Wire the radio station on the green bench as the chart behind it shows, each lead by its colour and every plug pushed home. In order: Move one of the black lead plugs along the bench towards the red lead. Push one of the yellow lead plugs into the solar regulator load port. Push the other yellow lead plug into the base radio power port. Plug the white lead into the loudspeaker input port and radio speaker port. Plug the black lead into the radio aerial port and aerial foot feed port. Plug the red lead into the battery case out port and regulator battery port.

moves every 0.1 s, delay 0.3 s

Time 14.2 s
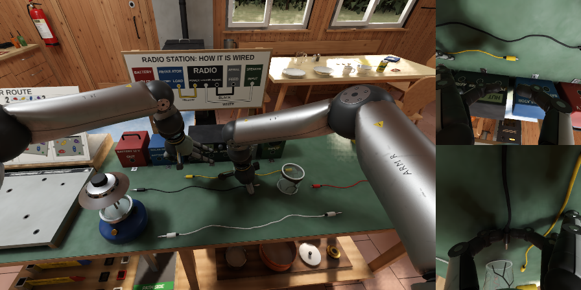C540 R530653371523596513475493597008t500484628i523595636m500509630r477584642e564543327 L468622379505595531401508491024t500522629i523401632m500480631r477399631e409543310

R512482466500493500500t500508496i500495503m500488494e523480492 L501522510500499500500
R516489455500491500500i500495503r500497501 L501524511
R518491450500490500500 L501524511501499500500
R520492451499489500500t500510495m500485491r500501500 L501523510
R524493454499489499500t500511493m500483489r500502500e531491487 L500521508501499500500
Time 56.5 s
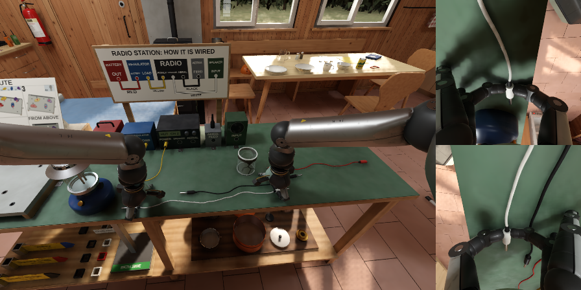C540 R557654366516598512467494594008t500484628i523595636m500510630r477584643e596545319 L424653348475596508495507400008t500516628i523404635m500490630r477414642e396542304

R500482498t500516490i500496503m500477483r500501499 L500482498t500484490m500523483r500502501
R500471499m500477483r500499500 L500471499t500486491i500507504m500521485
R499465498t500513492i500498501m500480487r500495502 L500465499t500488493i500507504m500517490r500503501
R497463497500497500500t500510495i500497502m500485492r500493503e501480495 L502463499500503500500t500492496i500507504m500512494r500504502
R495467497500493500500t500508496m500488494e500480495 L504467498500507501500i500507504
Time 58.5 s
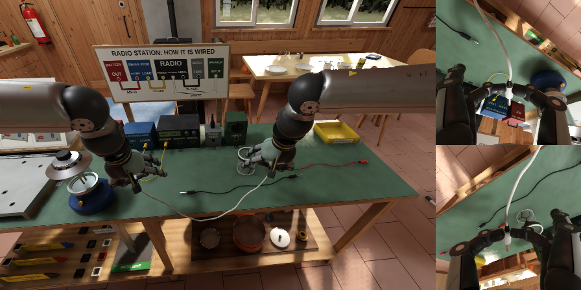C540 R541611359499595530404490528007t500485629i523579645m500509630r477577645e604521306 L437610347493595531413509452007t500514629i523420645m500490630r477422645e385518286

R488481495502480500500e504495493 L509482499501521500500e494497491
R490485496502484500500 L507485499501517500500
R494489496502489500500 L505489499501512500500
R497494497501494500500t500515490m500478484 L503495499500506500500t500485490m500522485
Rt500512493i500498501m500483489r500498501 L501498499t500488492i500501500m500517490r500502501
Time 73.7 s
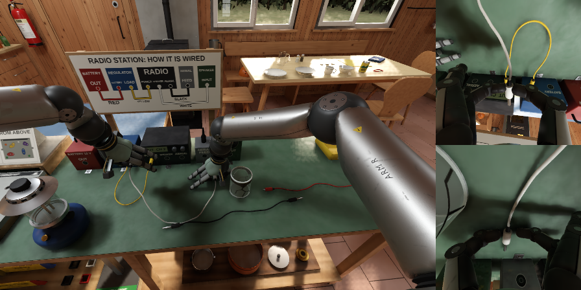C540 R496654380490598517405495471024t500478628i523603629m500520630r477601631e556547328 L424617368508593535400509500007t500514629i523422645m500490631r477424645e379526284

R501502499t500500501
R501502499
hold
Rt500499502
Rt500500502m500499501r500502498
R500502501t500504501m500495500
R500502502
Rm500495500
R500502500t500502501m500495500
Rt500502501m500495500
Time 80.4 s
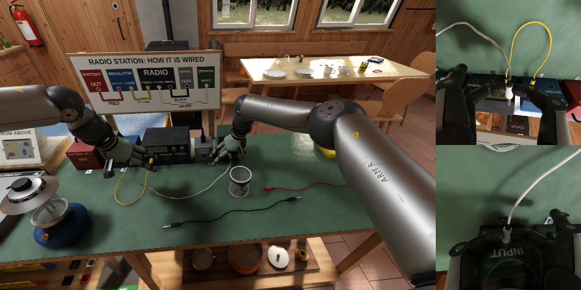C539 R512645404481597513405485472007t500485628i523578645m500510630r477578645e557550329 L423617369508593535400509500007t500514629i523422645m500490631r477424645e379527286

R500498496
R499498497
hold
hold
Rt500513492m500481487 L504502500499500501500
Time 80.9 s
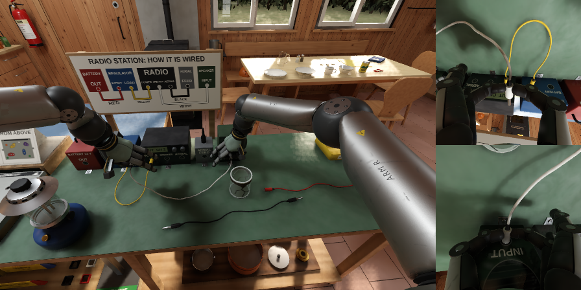C540 R512645402481597513405485472007t500485629i523578645m500509630r477578645e559549328 L423618369508594534400509500007t500514629i523422645m500490631r477424645e379527284

Rt500504498m500493497 L510507501497500501500
Rt500499500m500499500 L516513502496501502500
Rm500501500 L521517502495501502500
L526521503493500503500
Rt500500499m500501499 L530524504492500503500
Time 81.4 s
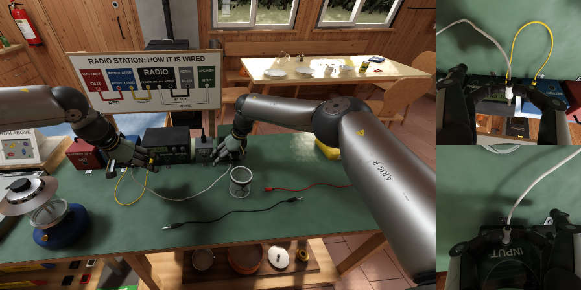C540 R512645402481597512405485472007t500484629i523578645m500509630r477578645e559549328 L425619369507594533400508499007t500514629i523422645m500490631r477424645e381527286

Rt500498499m500502499 L529524506492500504500
R500498497t500493500i500508496m500508499r500508496 L524523509493500504500
R500491494t500492501i500514492m500510500r500514492 L516520511495500502500e533512521
R501483490t500494500i500514492m500507500r500517489 L510518513
R501471489t500499500i500513492m500503501r500516489 L504514515
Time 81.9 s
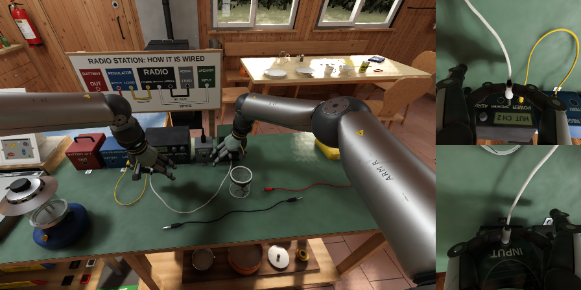C540 R512644402481597511405485471012t500482629i523578645m500512630r477578645e558549328 L439631371502598520400502499007t500514629i523422645m500490631r477424645e397531301

R502462491t500502500i500510493r500511492 L501513516
R507462490499504500500i500508494r500507495 L499509515e511518508
R513471486499509499500t500502500i500507494r500505496 L499507511e508516506
R520484483500514498500i500505496 Le505511504
R525495479501519498500
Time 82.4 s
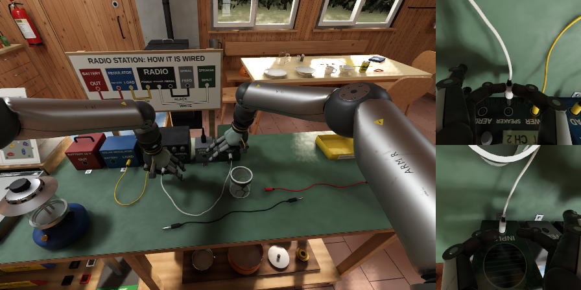C540 R512633398481598510405485471026t500476629i523595635m500520631r477598633e563541326 L444641379500599515400501499007t500514629i523422645m500490631r477424645e410538309

R527501477501520499500 L500499499
R528501477501521499500
R527502477501521498500
R527502477501521498500e522499492
R526501478501520498500e520497491
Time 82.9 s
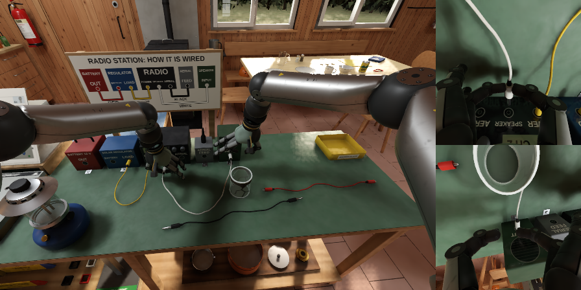C540 R524626389488598516401488499024t500478629i523602629m500520631r477602629e580535323 L444643382501599515400501499007t500514629i523422645m500490631r477424645e411542310

R526502477501520498500
R527503477500520498500
R527502478500520498500
R527501478501521498500
R527502477501521498500
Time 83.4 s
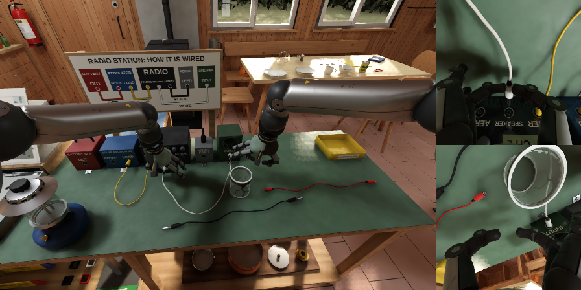C540 R539627377499598521408491538024t500478629i523602629m500520631r477602629e594534317 L444643383500599515400501499007t500514629i523422645m500490631r477424645e411542310

R527502477501521498500e510494492
R526502478501520498500e507489492
R526501478501520498500e507492492
R526502478501520498500e505492493
R521501482500516498500e504494495
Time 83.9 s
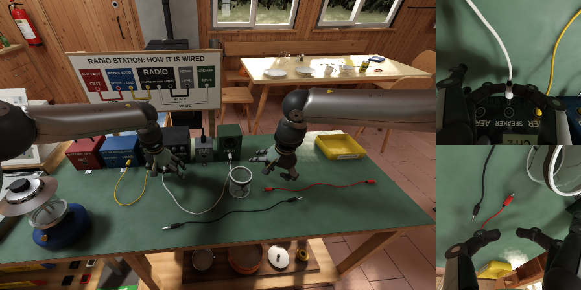C540 R554629365510597521430492571024t500478629i523602629m500520631r477602629e604534311 L444643383500599515400501499007t500514629i523422645m500490631r477424645e411542310

R514500488500511499500e504499497
R507500493500506499500
R502500497
hold
hold
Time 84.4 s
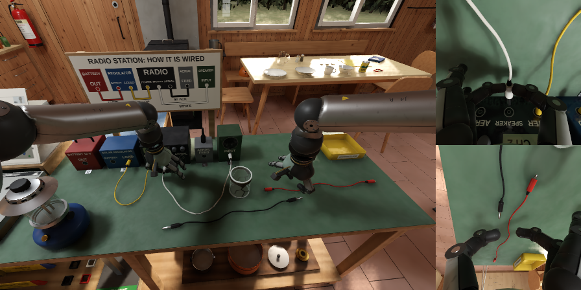C540 R567630356519596518455493589024t500478629i523602629m500520631r477602629e609530307 L444643383500599515400501499007t500514629i523422645m500490631r477424645e411542311

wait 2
R499499499 L499499498
hold
L499499499
R499499499 L499499499
hold
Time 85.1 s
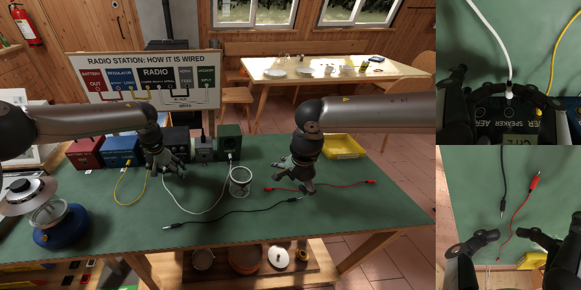C540 R567630356521596517456493590024t500478629i523602629m500520631r477602629e609531307 L444643383500599515400500499007t500514629i523422645m500490631r477424645e411542311

hold
L499499504
L499498509500501500500
L500498511
L500498511
L499499507
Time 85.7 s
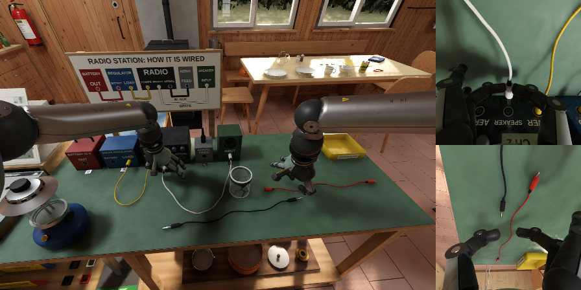C540 R567630356521596517456493590024t500478629i523602629m500520631r477602629e608531307 L443643384500599515400501499007t500514629i523422645m500490631r477424645e411542311

L499499504
L499499503
L499499503
L499499504
L499499505
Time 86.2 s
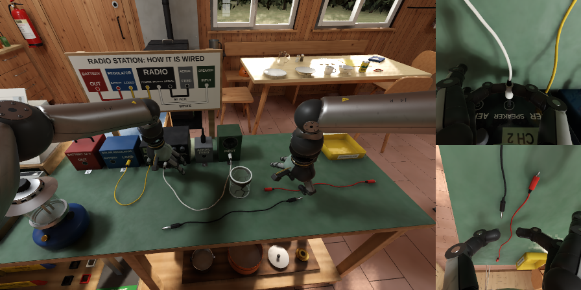C540 R567630356521596517456493590024t500478629i523602629m500520631r477602629e608531307 L443643389501599515400500500007t500514629i523422645m500490631r477424645e416544313

L499499506
L499499506
L499499507t500491494m500515491r500499500
L499499508501501500500t500489493m500517489
L499499507501503500500t500487492m500520487
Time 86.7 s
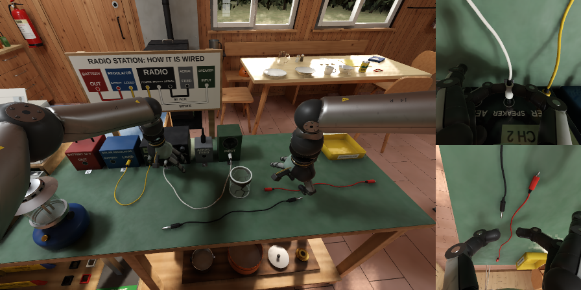C540 R567630356520596517456493590024t500478629i523602629m500520631r477602629e608531307 L443643392501599515400501500007t500514629i523422645m500490631r477424645e419545314

L499498508501506500500t500486491m500522485
L500498509501508500500t500485489m500524483e511509503
L500498511502507500500t500484488m500524482
L499498512501504500500t500484489m500525482
L500498512
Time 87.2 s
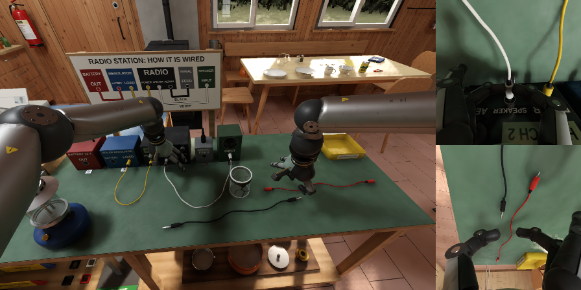C540 R567630356520596518456493590024t500478629i523602629m500520631r477602629e608531308 L443643396501599515400500507007t500514629i523422645m500490630r477422645e423547315

L500497511
hold
hold
hold
hold
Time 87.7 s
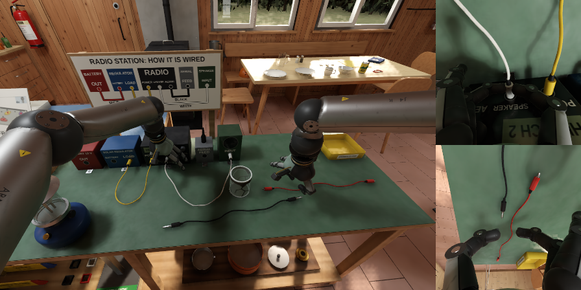C539 R567629357521596518456493590024t500478629i523602629m500520631r477602629e608531309 L443643399502599516401500512007t500514629i523422645m500490630r477423645e426550317

L500498503
L500499497
L500499496
hold
hold
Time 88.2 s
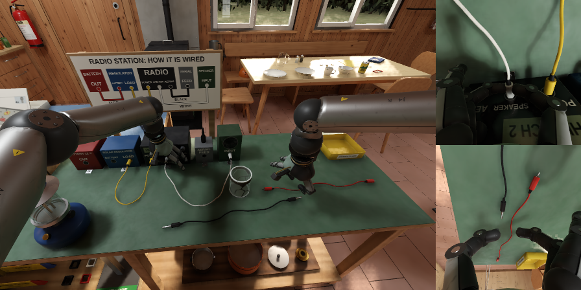C540 R567630357521596517456493590024t500478629i523602629m500520631r477602629e608531309 L443643398502598518401500512007t500515629i523422645m500490630r477423645e424549316

Lt500487492m500520487
Lt500495497m500508496
Lt500501500m500501500
Lm500499500
Lt500501500
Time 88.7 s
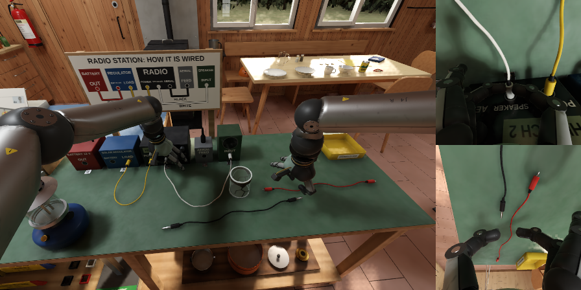C540 R567630356520596517456493590024t500478629i523602629m500520631r477602629e608530307 L443643397502599517401500511007t500515629i523422645m500490630r477423645e422548315

Lm500499499
Lt500503499m500498499
Lt500507500i500492496m500492500r500493497
Lt500509500i500486492m500490500r500490495
Lt500505500i500486492m500493500r500480488
Lt500501500i500487491m500497500r500482488
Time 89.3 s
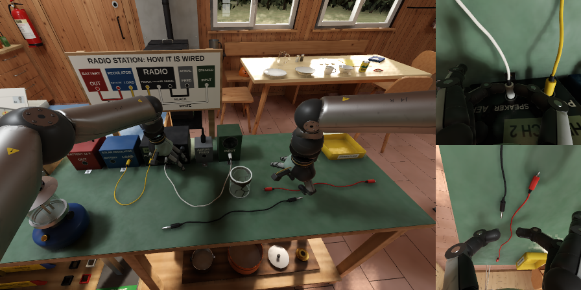C540 R567630356520596517456493590024t500478629i523602629m500520631r477602629e608530307 L443643396502599516401500512013t500518629i523422645m500487630r477423645e423548315

Lt500498500i500488491r500493495
Lt500498500i500490492r500494495
Lr500493494
Li500496497
Lr500496497
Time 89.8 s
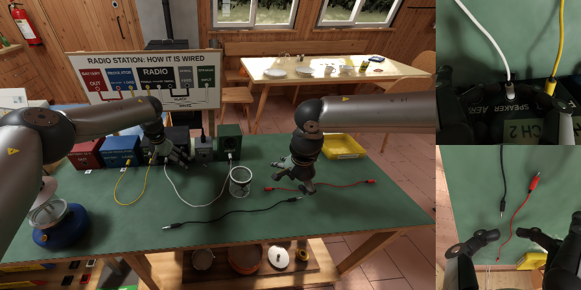C540 R567630356520596517456493590024t500478629i523602629m500520631r477602629e608530307 L443643396502599516401500511025t500523629i523403634m500479630r477404634e423548315

L499498498
L500491494
L500482489
L501473486501499500500
L502472483500495500500
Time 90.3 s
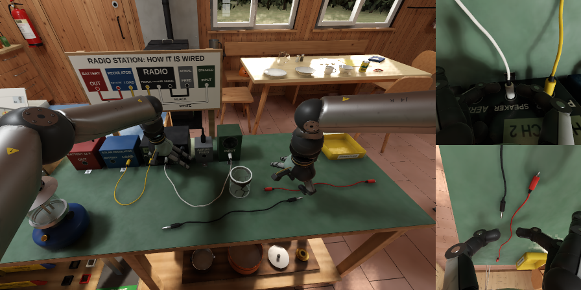C540 R567630355520596517456493590024t500478629i523602629m500520631r477602629e608530307 L443642396502599516401500511025t500522629i523397629m500479630r477397628e423548315

L506482477500487499500
L509496472500479499500
L510504469501476500500
L511506468501476500500
L512506466501476499500
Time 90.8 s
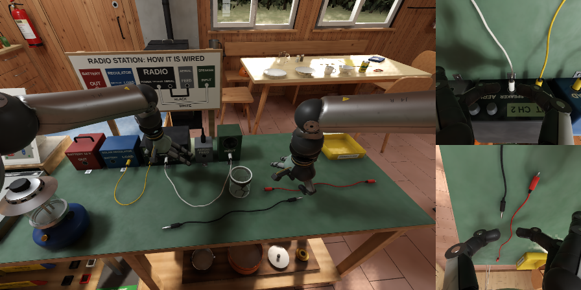C540 R567629356520596517456493590024t500478629i523602629m500520631r477602629e608530307 L445632387500599517400501497025t500522629i523398629m500479630r477397629e413539311

L512506466500476499500e496503499
L511506466500476500500e503498501
L511506467501475500500e506493501
L512507467501475499500e508493502
R500500499 L511506467500476499500e511494503
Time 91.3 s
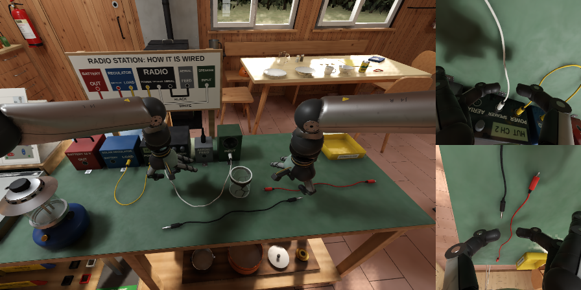C540 R567630356521596517456493590024t500478629i523602629m500520631r477602629e609531307 L451635369493598517412502453025t500522629i523398629m500479630r477397629e407541309

R499506499500501500500 L510506466500476500500e511494503
R499513498 L510506466500476500500e512495503
R498518498500501500500 L511506467501475499500e513495503
R498520497 L511507467501475499500e512501504
R498520497501502500500 L512506467500476499500e510502504
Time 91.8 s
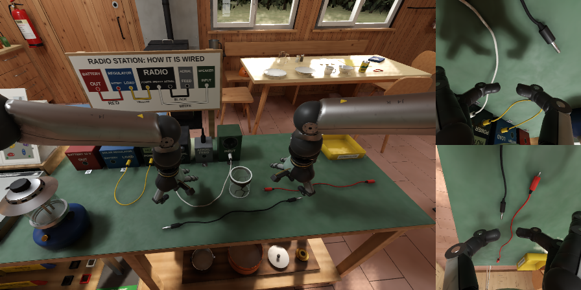C540 R567632356521596517457493590024t500478629i523602629m500520631r477602629e608531308 L458639351486598514442503418025t500522629i523398629m500479630r477397629e410537310

R498520498 L510506468500477499500e513497503
R499519498500501500500 L508505474500481500500e510499503
R499515498500501500500 L505503482500487500500e501516504
R499508498 L502501491500493500500e496518503
R499502499
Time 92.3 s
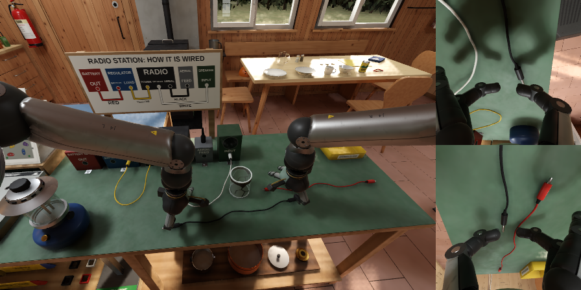C540 R566643355521596517459493591024t500478629i523602629m500520631r477602629e606537311 L464643334482598508484505401025t500522629i523398629m500479630r477397629e417535311

L499499499
hold
R499499498
hold
R499499499
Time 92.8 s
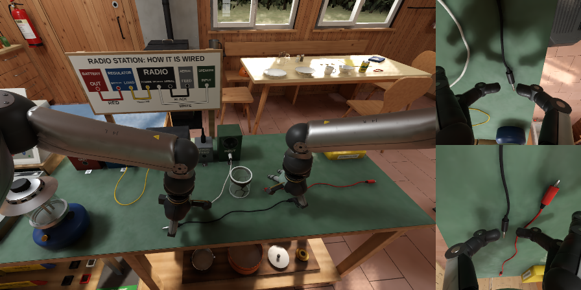C540 R567647355521596517460493591024t500478629i523602629m500520631r477602629e606539312 L465644331481598506493505400025t500522629i523398629m500479630r477397629e416539312

hold
R500502499 L499503499
R502507499 L499510499500501500500e505498501
R503511499 L499515499e508499502
R503512500 L500515500e506506503
R501512500 L500514499e503509503
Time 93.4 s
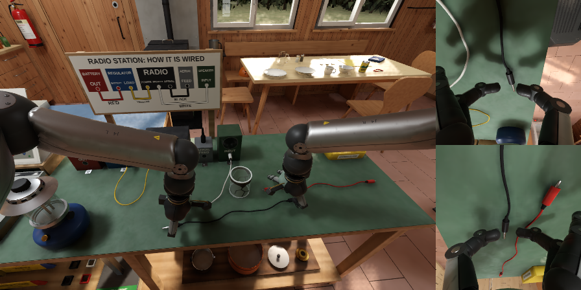C540 R567648355521596517460493591024t500478629i523602629m500520631r477602629e605539312 L465645331481598506493505400025t500522629i523398629m500479630r477397629e416540312

R499511499 L499513499500501499500
R499507499 L499509499
R499503499500500500500
R499503499
hold
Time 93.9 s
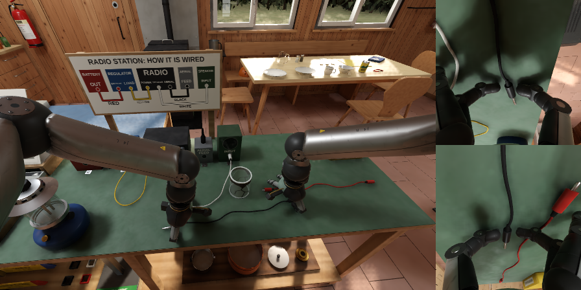C540 R568654355521596516460493591024t500478628i523602629m500520631r477602629e605543313 L465654332481598506491505400025t500522629i523398629m500479630r477397629e419542313

Rt500499503 Lt500501501
hold
hold
L500502500t500502501
Rt500498504 L500504500
Lt500502502
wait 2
R499503499t500502501m500496500 L498503499t500498502m500503501
R499502499t500504501m500495500 L497502498t500496501m500505500
Rm500495500
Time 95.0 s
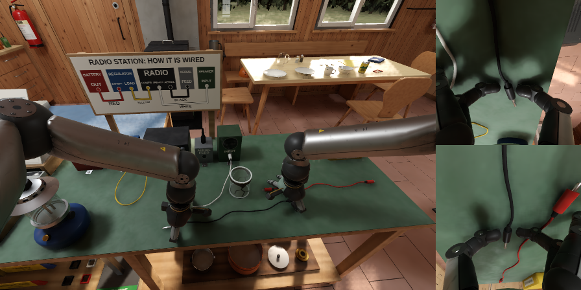C540 R568654355522596516460494591023t500479628i523602629m500520631r477602629e605544314 L465654332482598506491504401024t500521627i523398629m500480630r477397629e419543314

Rm500495500 Lt500497501m500505500
Rt500503501m500495500 Lm500504500
Rm500495500 L498502500t500498501m500504500
Rt500503501m500495500 Lt500498501m500504500
Rt500499500m500498499 Lt500502501m500500501
